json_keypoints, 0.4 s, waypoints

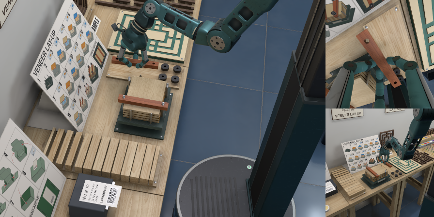R 472 -181 97, -3 1 -100, -92 -38 2, 24, tips 0 -17 150, 23 13 153, -14 8 151. Base. Camera 479 1251 1487, -6 -66 -75, -100 1 7
{"arm": {"points": [475.2, -181.6, 217.3, 492.5, -172.4, 96.9, 451.9, -189.1, 97.8], "thumb": [0.0, -17.3, 150.1], "index": [23.2, 13.4, 153.1], "middle": [-14.4, 8.3, 150.6]}, "base": [0.0, 0.0, 0.000]}

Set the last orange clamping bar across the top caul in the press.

{"arm": {"points": [442.6, -96.1, 269.2, 457.5, -89.8, 149.4, 429.9, -100.8, 149.0], "thumb": [0.0, -11.8, 147.4], "index": [4.4, 3.0, 144.6], "middle": [-4.6, 3.2, 145.4]}, "base": [0.0, 0.0, 0.001]}
